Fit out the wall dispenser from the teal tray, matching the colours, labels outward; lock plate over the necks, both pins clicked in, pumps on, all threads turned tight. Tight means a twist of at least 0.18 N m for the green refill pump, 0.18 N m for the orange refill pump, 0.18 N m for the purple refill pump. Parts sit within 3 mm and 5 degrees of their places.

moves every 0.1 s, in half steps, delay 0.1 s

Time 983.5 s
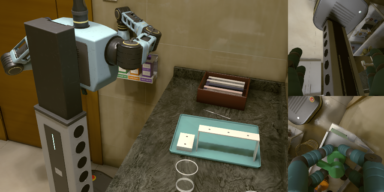C530 R473673673500600501490499599006t519489629i519511629m481511630r481490629e507628605 L406712627506583444599488493112t519566631i519434631m481434631r481566631e339664614

R503494497500540500500
R502494496499540501500
R502494496499540501500
R502494496499538501500
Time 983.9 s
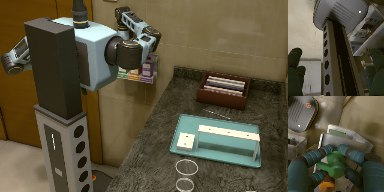C530 R473673673500600501513499599005t519489629i519510629m481511630r481491629e507628605 L406712627506583444599488493112t519566631i519434631m481434631r481566631e339664614

R502494496500532500500
R502494496500524500500t500509497r500513494
R502494496500518500500
R502494496500516500500
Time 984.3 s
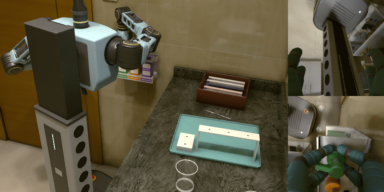C530 R473673673500600501526499597004t519489630i519509629m481511630r481491629e506629605 L406712627506583444599488493112t519566631i519434631m481434631r481566631e339664614

R502494496500516500500
R502498496500498500500
hold
hold
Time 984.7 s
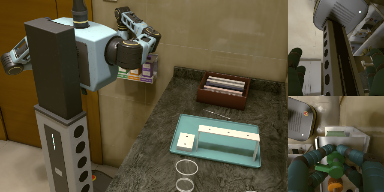C530 R473673673501600501528499596004t519489630i519509629m481511630r481491629e506629605 L406712627506583444599488493112t519566631i519434631m481434631r481566631e339664614

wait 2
R502496496500502500500t499507497i500491496m500487494r500510496
R502494496t500502499i500497499m500495498r500503499
Rt500499500i500501500m500501500r500499500
Rt500497500i500503500m500503500r500497500
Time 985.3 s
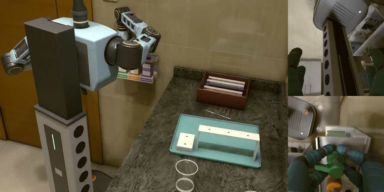C530 R473673673501600501527499596006t519488630i519510629m481513630r481490630e506629605 L406712627506583444599488493112t519566631i519434631m481434631r481566631e339664614

R502492496t500495500i500505500m500505500r500495500
Rt500488501i500515501m500512501r500485501
R502490496t499486501i500518502m500514501r500482501
R502490496i500518501m500509501r500483501
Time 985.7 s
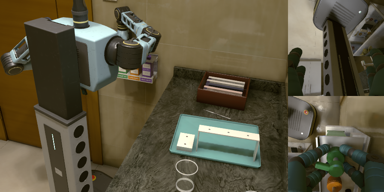C530 R473672673501600501527499596027t519477631i519520630m481522631r481479631e506628605 L406712627506583444599488493112t519566631i519434631m481434631r481566631e339664614

R500478497t500497500i500507500m500503500r500494500
R499462499i500500501r500501500
R499444496501496501500i500497500e501462504
R500436492501488501500t500501500e507454502
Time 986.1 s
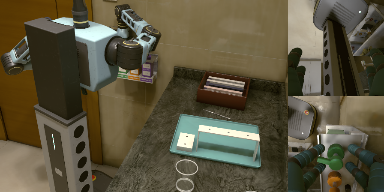C530 R472666673500600501527499596037t519473631i519526631m481525631r481474631e506626605 L406712627506583444599488493112t519566631i519434631m481434631r481566631e339664614

R507436469503460497500e536450491
R513440444503428494500t499502500i500499500e559456478
R517442413502396487500e579450467
R519442389501374483500e591434451
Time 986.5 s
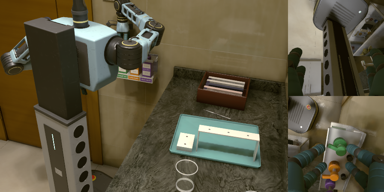C530 R474657666503600504490496599034t518475631i519525631m481525631r481475631e514619603 L406712627506583444599488493112t519566631i519434631m481434631r481566631e339664614

R521440373501364480500e593428441
R520446369502366479500e589432434
R520454383502386482500e576442435
R517466404505410485500e560454441
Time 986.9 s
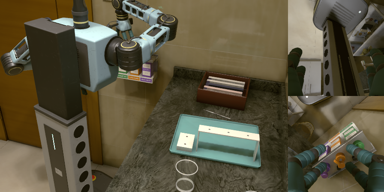C530 R477649648509599512430498571034t518475631i519525631m481525631r481475631e528609593 L406712626507583444599488493112t519566631i519434631m481434631r481566631e339664614

R512480437503442492500
hold
R502496485499486499500
hold
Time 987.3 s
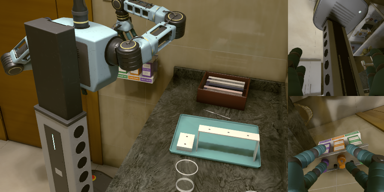C530 R478647642509598515418499557034t518475631i519525631m481525631r481475631e533605588 L406712627506583444599488493112t519566631i519434631m481434631r481566631e339664614

hold
hold
R505506509497516503500t500503500i500497500m500497500r500503500
R512512524494536505500t500503499i500495499m500495499r500505499
R520524547491564508500t500502500i500497500m500497500r500503500
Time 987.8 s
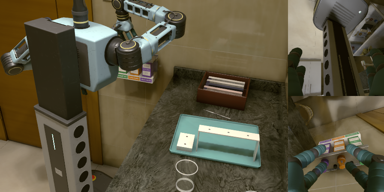C530 R479647643509599512421500562030t518477631i519523631m481523631r481477631e532606589 L406712626506583444599488493112t519566631i519434631m481434631r481566631e339664614

R529532563491586511500t500504499i500493499m500493499r500506499
R536540576492602512500t500499500i500501500m500501500r500499500
R541544582495610515500t500499501i500501501m500501501r500499501
R543546581497612514500
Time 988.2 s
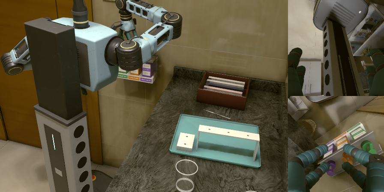C530 R483653654507600503459500591027t518478631i519521631m481521631r481479630e527609594 L406712627506583444599488493112t519566631i519434631m481434631r481566631e339664614

R540544575500604514500e471520524
R533542559500584511500e475518520
R525538542501562507500
R516528523501538504500
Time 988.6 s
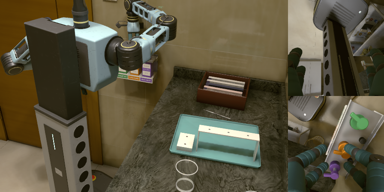C530 R488659664501600499503501600028t518477632i519522631m481522631r481478631e523612597 L406712627506583444599488493112t519566631i519434631m481434631r481566631e339664614

hold
hold
hold
hold
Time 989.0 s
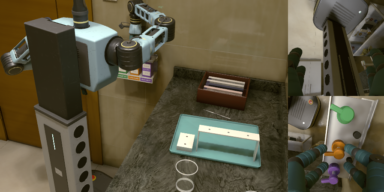C530 R490662666500600500515501599028t518477632i519522631m481522631r481478631e523613597 L406712627506583444599488493112t519566631i519434631m481434631r481566631e339664614

hold
R501514501
R501530504
R501540504
R501542501
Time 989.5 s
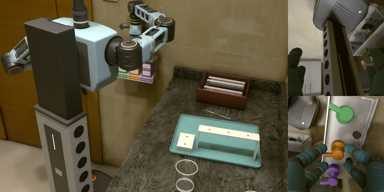C530 R490665667500600500515501599028t518477632i519522631m481522631r481478631e522615598 L406712627506583444599488493112t519566631i519434631m481434631r481566631e339664614

R501542499
R500540497
R500528497
hold
